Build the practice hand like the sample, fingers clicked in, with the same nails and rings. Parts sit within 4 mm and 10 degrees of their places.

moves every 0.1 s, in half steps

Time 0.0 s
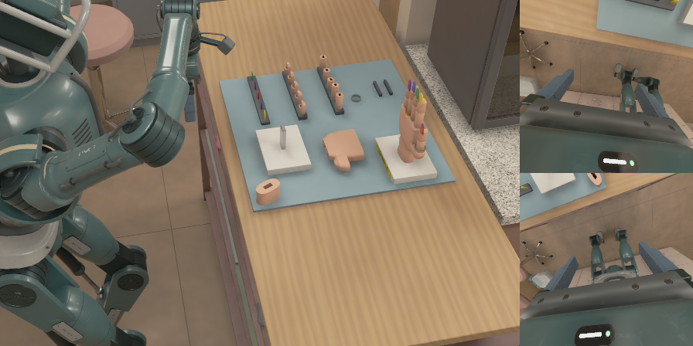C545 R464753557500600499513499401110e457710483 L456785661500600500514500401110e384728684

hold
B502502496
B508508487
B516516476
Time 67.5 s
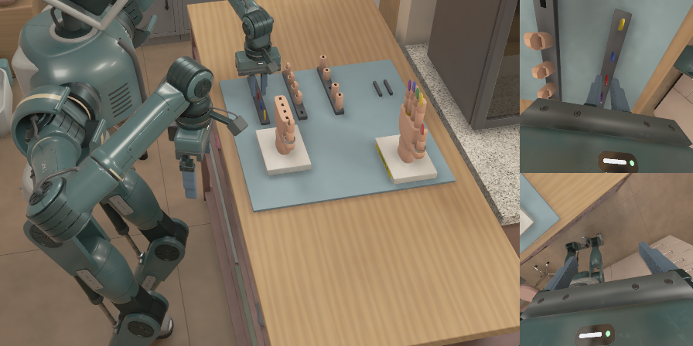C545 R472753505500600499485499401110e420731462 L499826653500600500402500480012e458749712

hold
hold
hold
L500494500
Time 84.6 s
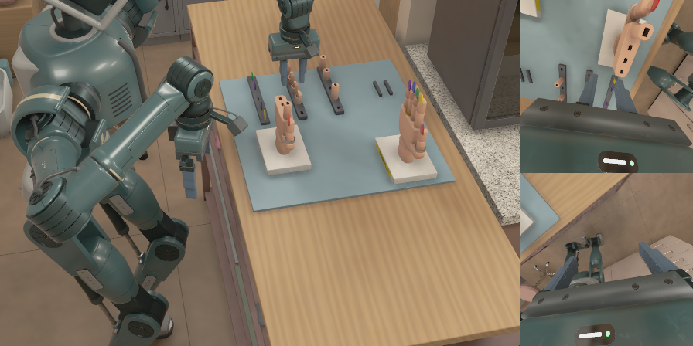C545 R472753505500600499485499401110e420731462 L520788619500600501402500480032e482728681

L515550594e472530564
L515556592
L516560586
L515566581500498500500
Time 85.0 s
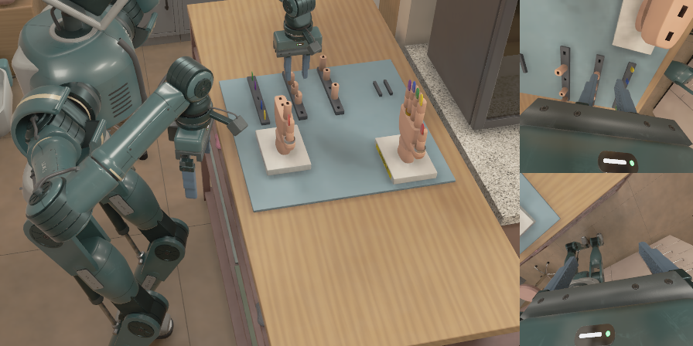C545 R472753505500600499485499401110e420731462 L523801638500600500402501480032e476736694

L513572572
L510576558e486530525
L504570534e496520509
L501556513
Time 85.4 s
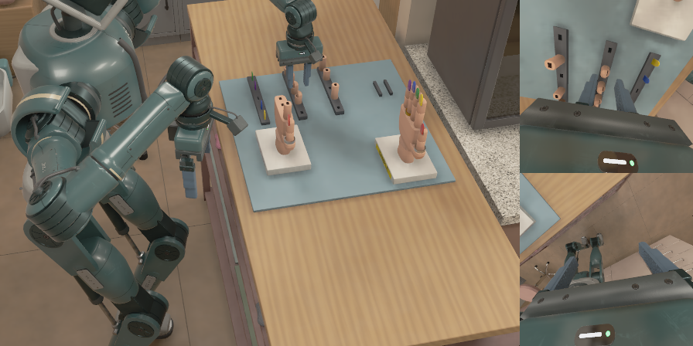C545 R472753505500600499485499401110e420731462 L525816648500600500402500480032e473743699

L501536503
L502520501
L501508498
hold
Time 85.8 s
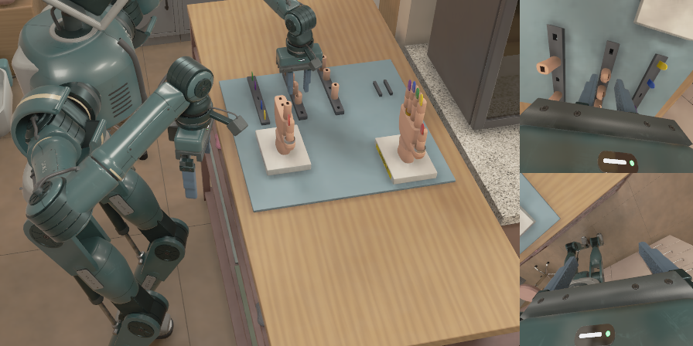C545 R472753505500600499485499401110e420731462 L525820648501600500402501480032e473745699

hold
hold
L500500500
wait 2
L500506500
L500512500
L502526501500502500500
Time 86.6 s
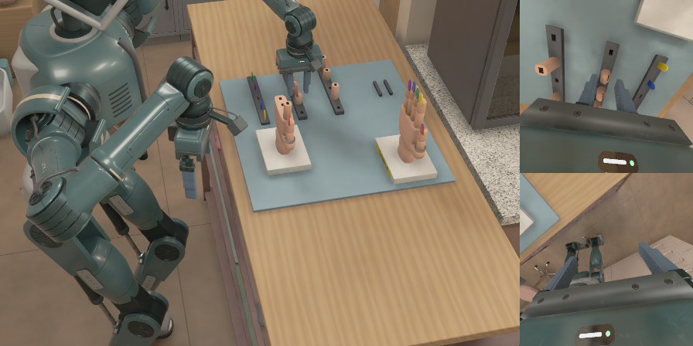C545 R472753505500600499485499401110e420731462 L525821648501600500402501480032e474745699

L502534501
L503530499
L501518498
L500508500
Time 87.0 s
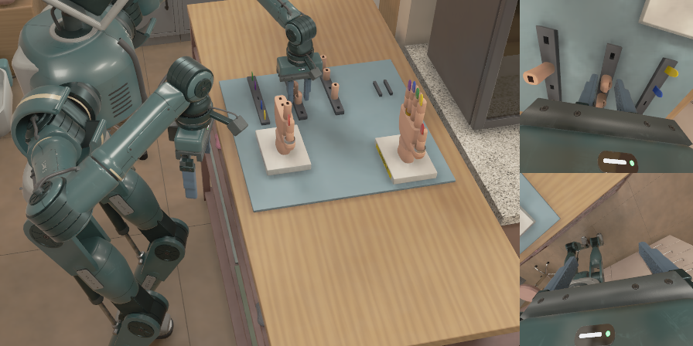C545 R472753505500600499485499401110e420731462 L525827647501600500402500481032e475748698

hold
hold
L500500500500500500468
hold
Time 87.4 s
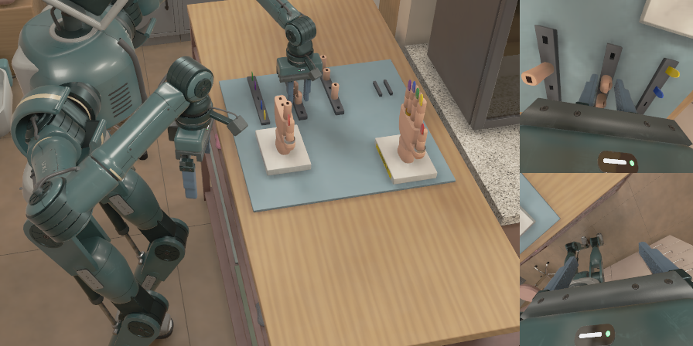C545 R472753505500600499485499401110e420731462 L525827648501600500402501480027e475748698

hold
hold
L500498500
L500494500
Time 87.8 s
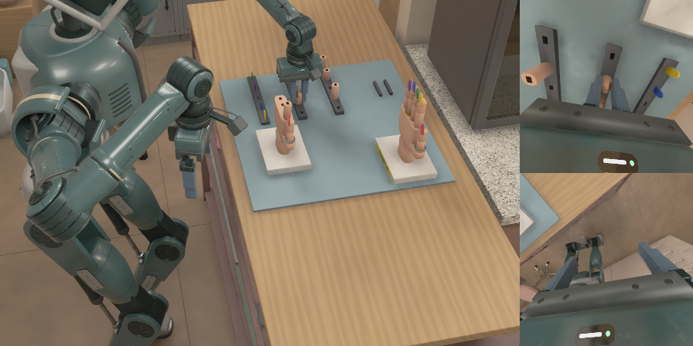C545 R472753505500600499485499401110e420731462 L525827648501600500402501480018e475748698

L500488500
L501476498
L500462496
L497452480
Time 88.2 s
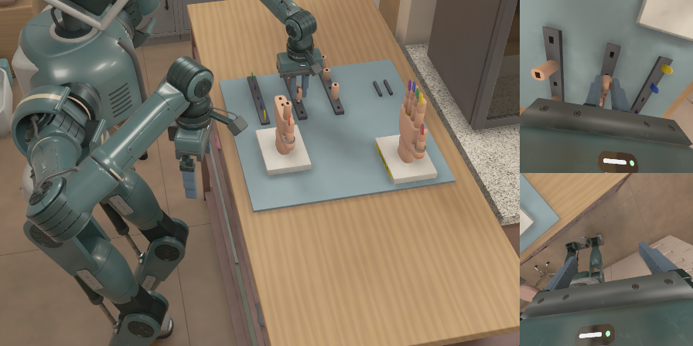C545 R472753505500600499485499401110e420731462 L525822647501600500402501480018e474746699

L494446461e508472484
L490436442e514466475
L489428431499500502500e520464465
L487426424
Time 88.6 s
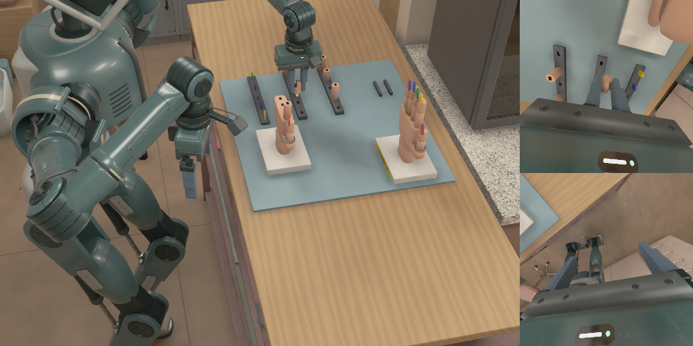C545 R472753505500600499485499401110e420731462 L523809636501600500402501480018e477739694

L488428422
L485428423
L485428423
L485430423e516458444
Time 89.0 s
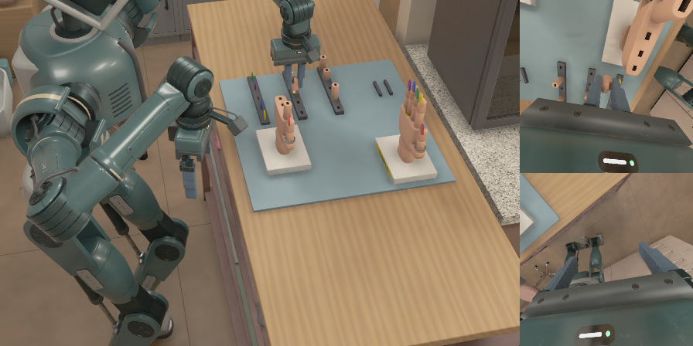C545 R472753505500600499485499401110e420731462 L520793620500600500402500480018e481732684

L486430421
L487432419
L486436421
L487444430
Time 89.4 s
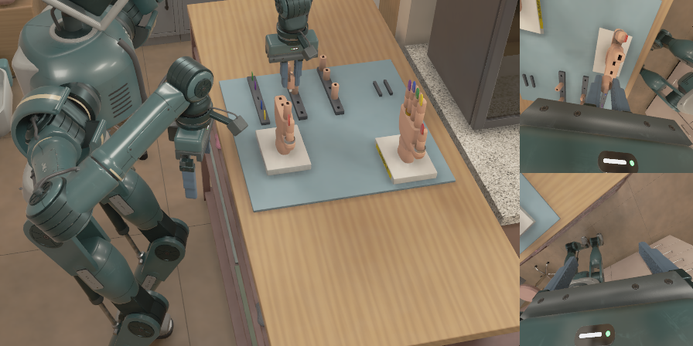C545 R472753505500600499485499401110e420731462 L517778603500600501402501480018e484724670

L489456442
L495484464e502484467
L498508484
L501518496
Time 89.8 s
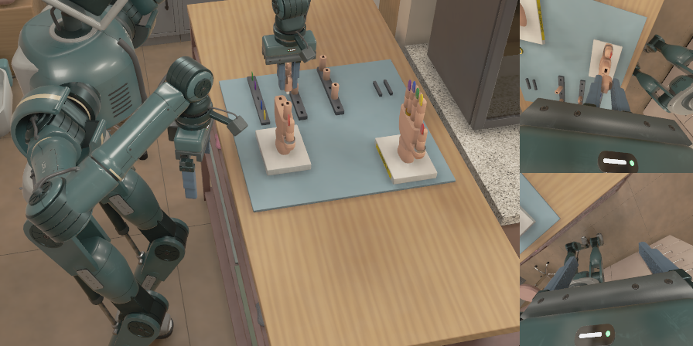C545 R472753504500600499485499401110e420731462 L515774594500600501402501480018e485721663

L501516498
L500508500
hold
hold
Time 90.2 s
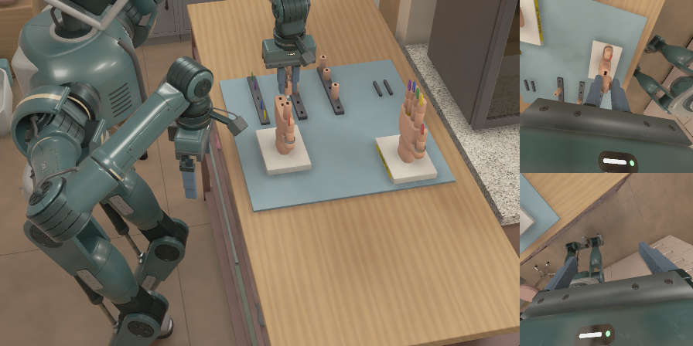C545 R472753505500600499485499401110e420731462 L516776594500600500402501480018e485722663

hold
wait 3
L501506503503500499500
L503514503
L501522503
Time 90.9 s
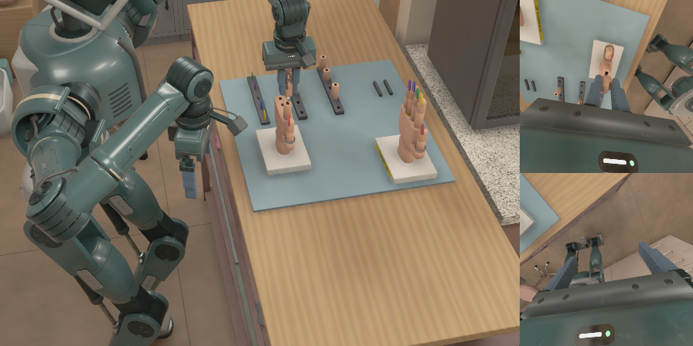C545 R472753504500600499485499401110e420731462 L516778594501600502402501480018e486722663

L500524500
L500522500
L500516500
L500508500
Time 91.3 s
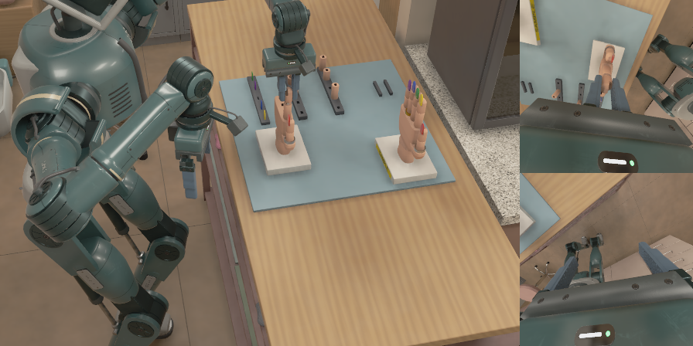C545 R472753505500600499485499401110e420731462 L516782595501600502402501480018e486724663

hold
hold
L500504500
L499508502
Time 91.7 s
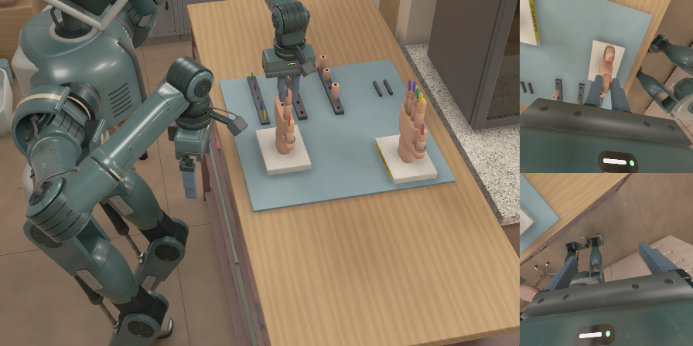C545 R472753505500600499485499401110e420731462 L516783595501600502402501480018e487725663

L499510502
L499508502500498500514
hold
L500502500500500500500
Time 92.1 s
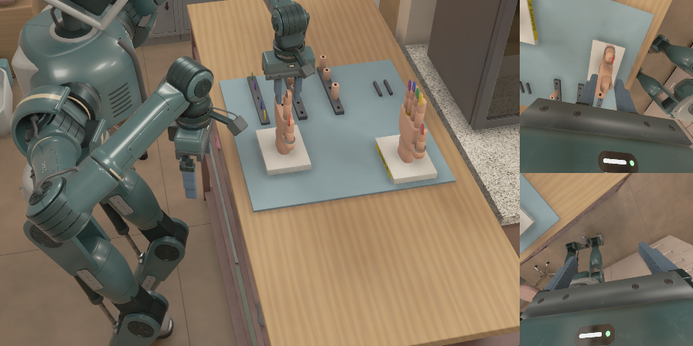C545 R472753505500600499485499401110e420731462 L516784595501600501402501479032e487725664

hold
L500498500
L500492500
L500484500
L502468501
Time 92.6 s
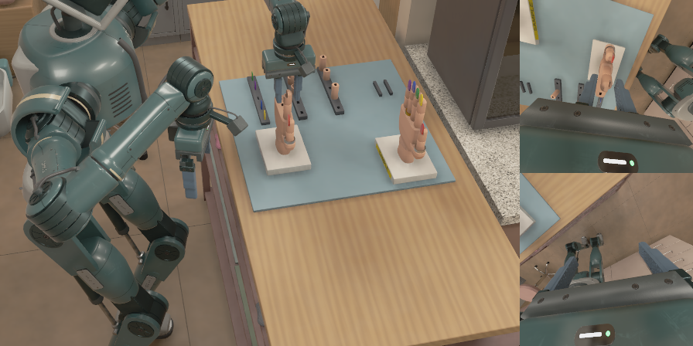C545 R472753505500600499485499401110e420731462 L516783595501600501402501480032e487725664

L504454506e489478500
L513458527
L528470550
L542496573
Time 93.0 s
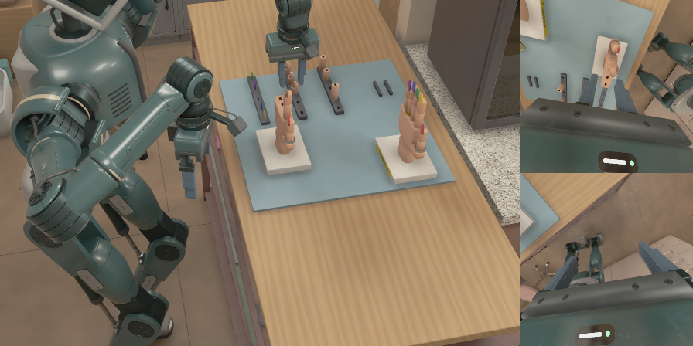C545 R472753504500600499485499401110e420731462 L519774600501600501402501480032e484722667

L550520586e491518550
L550536591
L549544588
L552552587
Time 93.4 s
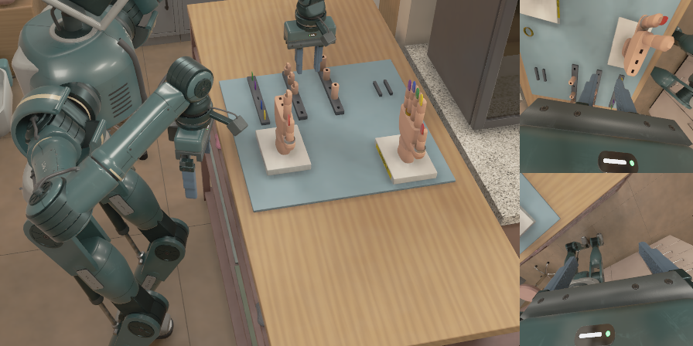C545 R472753505500600499485499401110e420731462 L530780619501600501402501480032e483728677

L553554583e495532535
L550558580500502500500e495530528
L546562579e497534525
L546566579e499536519
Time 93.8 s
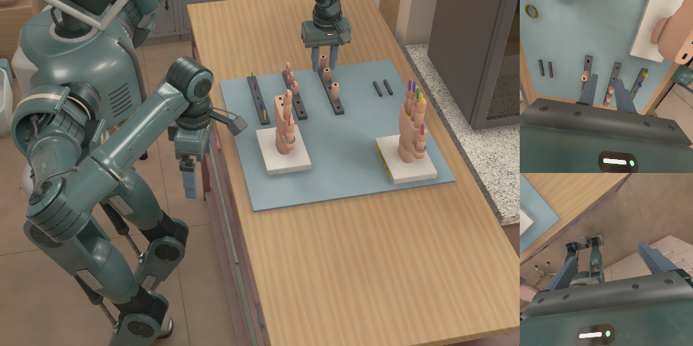C545 R472753504500600499485499401110e420731462 L541793636500600501402500481032e482735684

L543568577e500536515
L537568569e503536510
L533568554e506536502
L520560531e504528500
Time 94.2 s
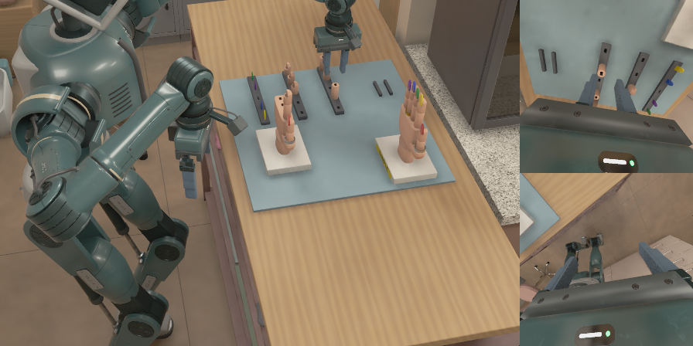C545 R472753505500600499485499401110e420731462 L549808651500600501402500481032e483743685

L507550514
L501534503
L500522500
hold
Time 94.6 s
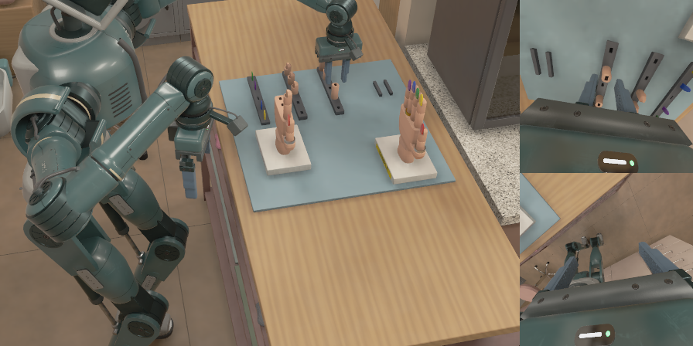C545 R472753505500600499485499401110e420731462 L550816653500600501402500481032e484747685

hold
L501500498
hold
hold
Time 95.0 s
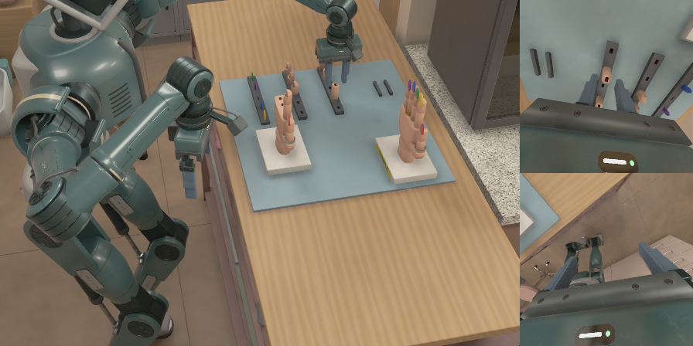C545 R472753505500600499485499401110e420731462 L551816652501600501402501481032e484747685

hold
L500506500
L500514500498500499500
L500526500
L498536499499498497500
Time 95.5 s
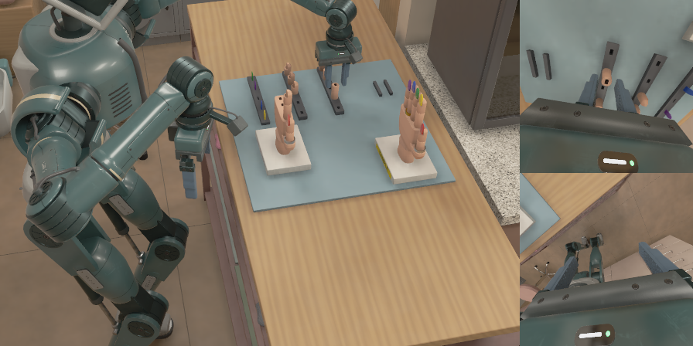C545 R472753505500600499485499401110e420731462 L550819652501600500402501481032e484749685

L498530499
L500518500
L502508501
hold
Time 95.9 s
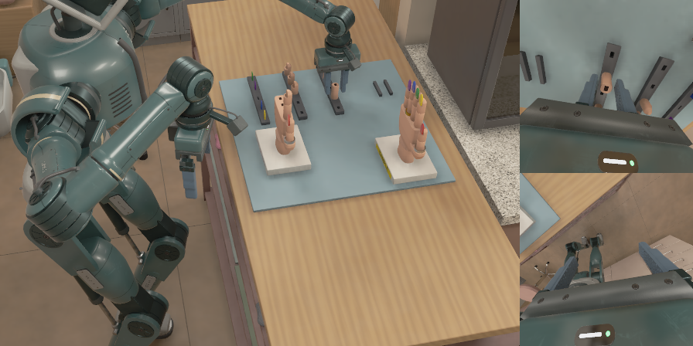C545 R472753505500600499485499401110e420731462 L550824652502600500402502480032e484751685

hold
L500500500500500500468
hold
hold
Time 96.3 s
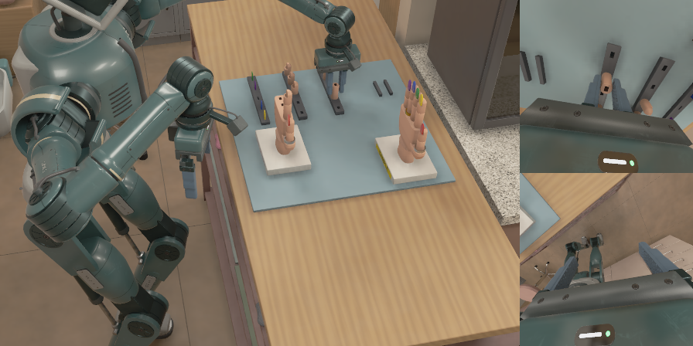C545 R472753505500600499485499401110e420731462 L550824652502600500402502480019e484751685

hold
L500498500
L500494500
L500488500
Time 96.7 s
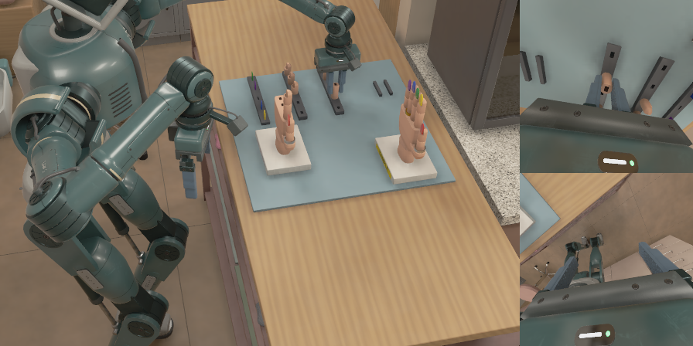C545 R472753505500600499485499401110e420731462 L550824652502600500402502480018e484751685

L498476499
L496464494
L488456480e497474501
L478454463e496468500
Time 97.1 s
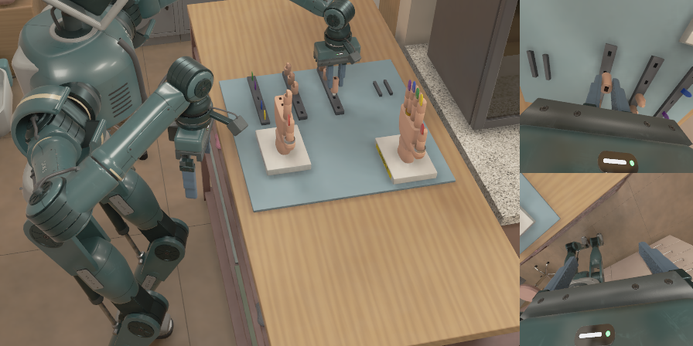C545 R472753505500600499485499401110e420731462 L549817650502600500402502480018e483747686

L466450446e496470500
L456446431499500502500e498468495
L452444425e500466489
L451444423e498466488
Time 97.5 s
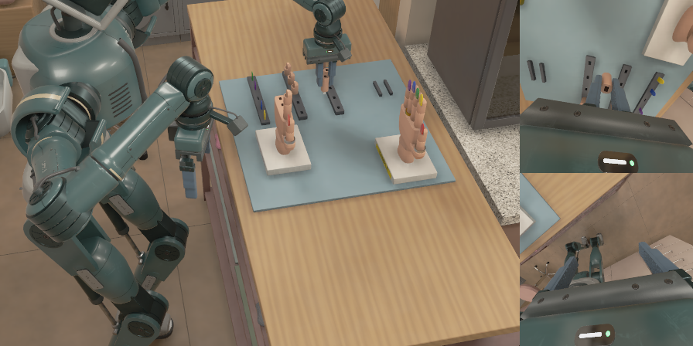C545 R472753505500600499485499401110e420731462 L540805637501600500402501480018e483740685

L451446423e503470482
L449448422e504472478
L447450427e503468475
L444452430
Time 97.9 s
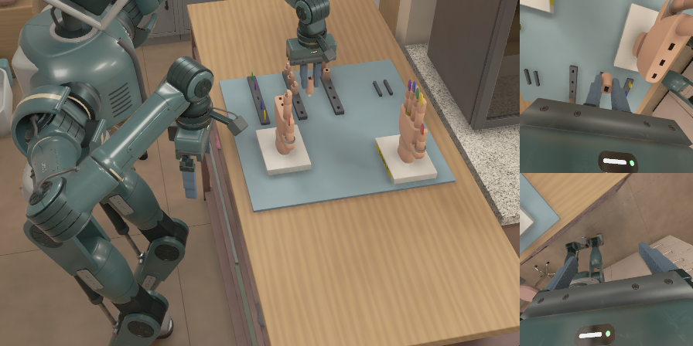C545 R472753505500600499485499401110e420731462 L529794621502600500402501480018e483733681

L444454429502500501500
L450454424
L455460429
L463470442e503474465
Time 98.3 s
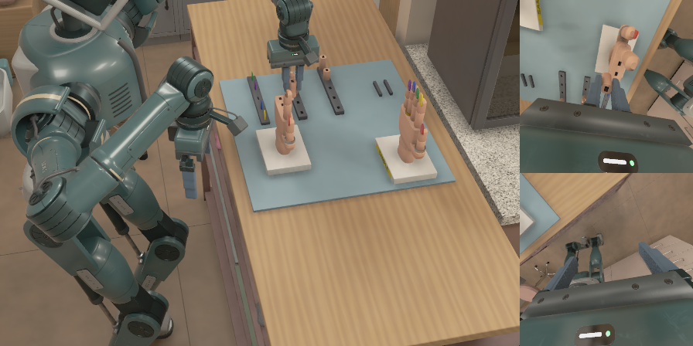C545 R472753504500600499485499401110e420731462 L518785605502600501402502480018e485727673

L475492464
L490512483
L498520495
L500516500
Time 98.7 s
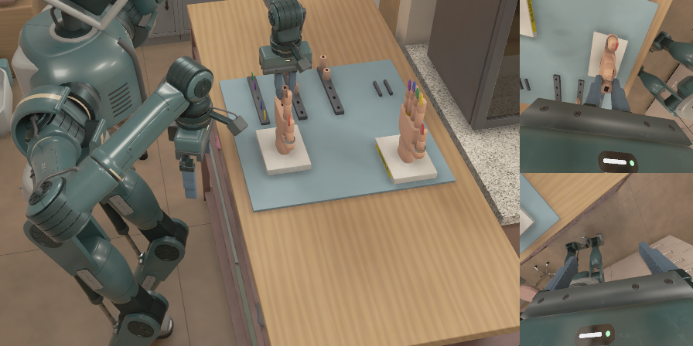C545 R472753505500600499485499401110e420731462 L514785600501600501402501480018e485726670

L500510500
hold
L502500501
hold
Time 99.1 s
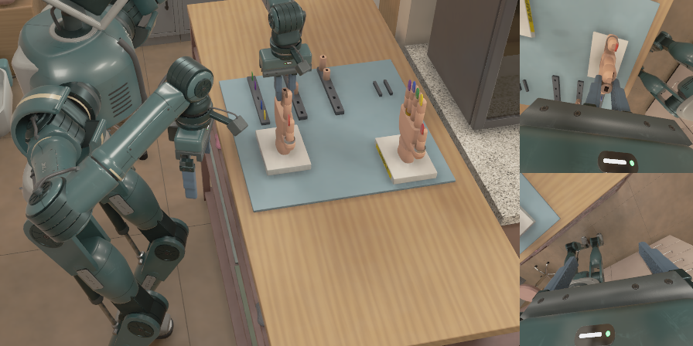C545 R472753505500600499485499401110e420731462 L514786600501600501402501480018e486727670

hold
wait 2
L500502500497500501500
hold
L500506500
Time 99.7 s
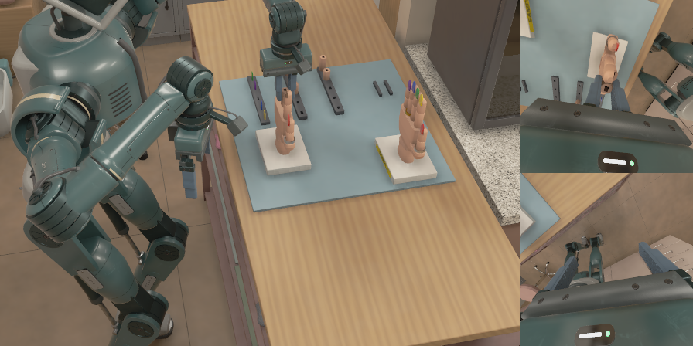C545 R472753505500600499485499401110e420731462 L514787601501600500402501480018e486727670

L500510500
L500514500
L502514501
hold
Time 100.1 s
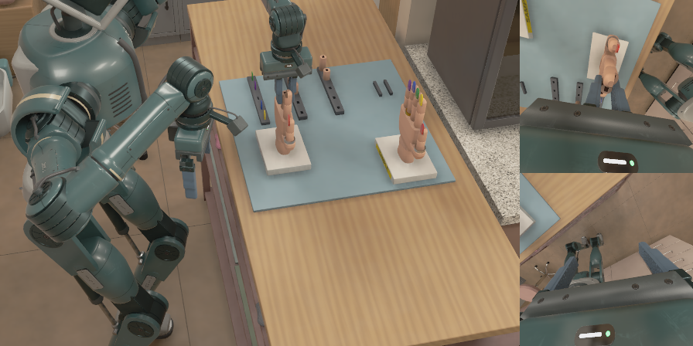C545 R472753505500600499485499401110e420731462 L515789600501600500402501480018e486728670

hold
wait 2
L500506500
L500512500
L500522500
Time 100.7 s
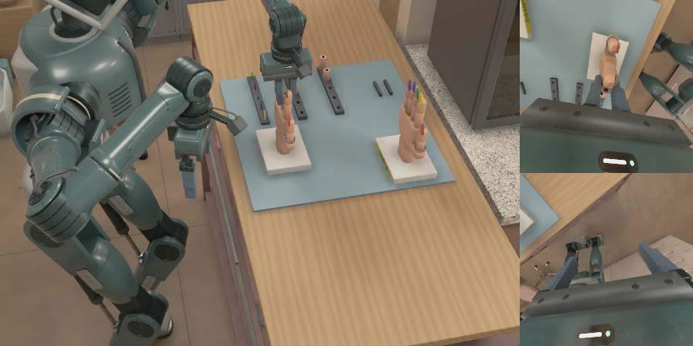C545 R472753505500600499485499401110e420731462 L514790600501600500402501480018e486728670

L500532500
L500532500
L499532502
L499524502
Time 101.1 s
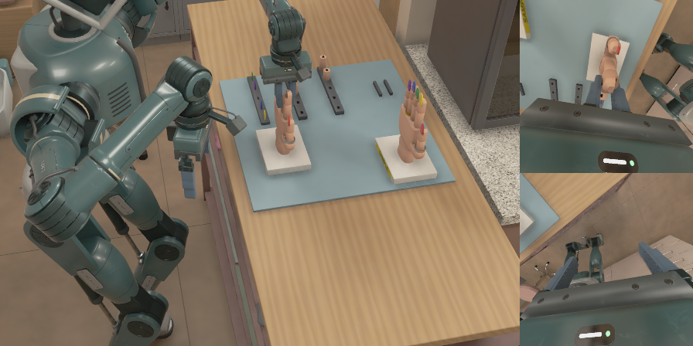C545 R471753505500600499485499401110e420731462 L514792600501600499402501480018e487730670

L499518502
L499508502
L499496502e496492499
L499492502
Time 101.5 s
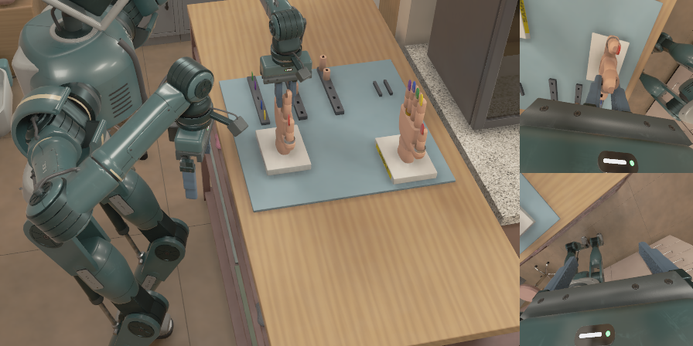C545 R472754504500600499485499401110e420731462 L514791600501600500402501480018e486729670

L500488500
hold
L500494500
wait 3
L500500500
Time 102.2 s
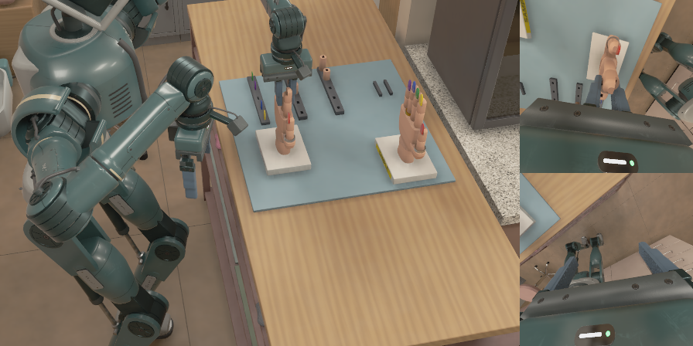C545 R472753505500600499485499401110e420731462 L514790600501600500402501480018e486728670

L500504500
L500508500
L500508500500500500514
hold
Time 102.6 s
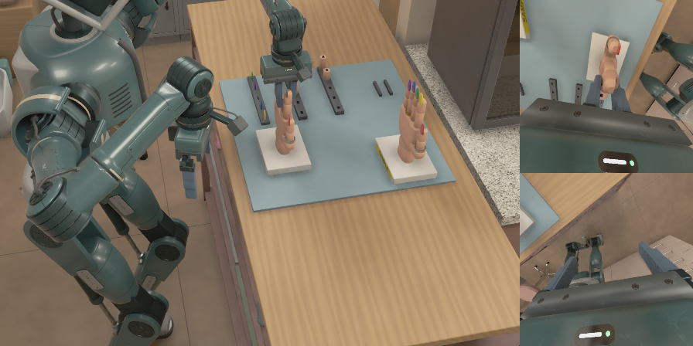C545 R472753505500600499485499401110e420731462 L515792600501600500402501480023e486729670

hold
hold
hold
L500494500
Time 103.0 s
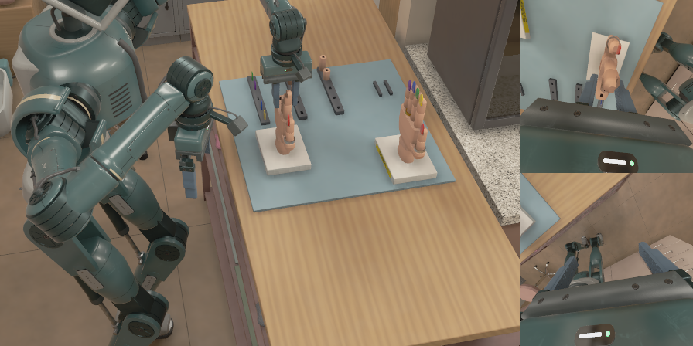C545 R472753505500600499485499401110e420731462 L515792600501600500402501480032e486729670

L499484502
L499466504
L500454511
L505462536
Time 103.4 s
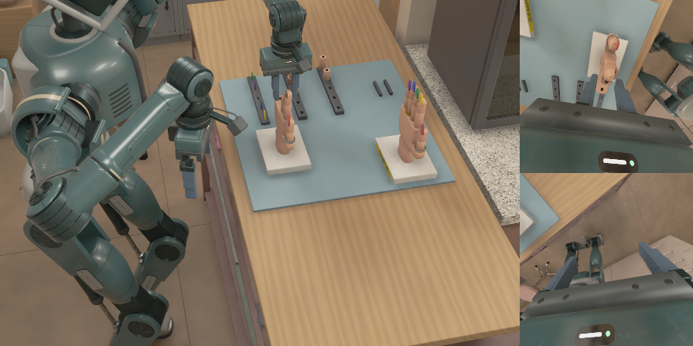C545 R472753504500600499485499401110e420731462 L514785602501600500402501480032e485727671

L511480565e478494550
L513510587e474510567
L514534600e471524574
L515552603e470534572
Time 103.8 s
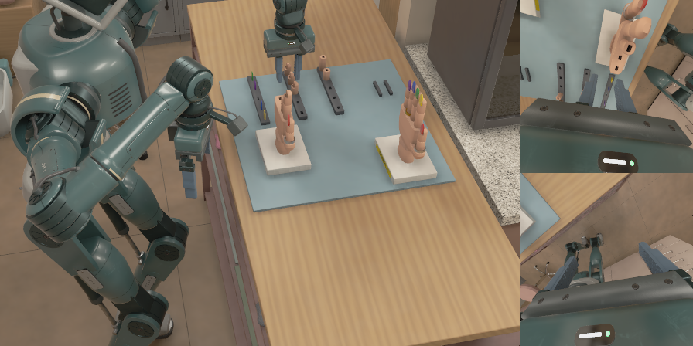C545 R472753505500600499485499401110e420731462 L517786619501600499402501480032e480729685

L515558598e468534565
L514564596
L515566594
L515568594
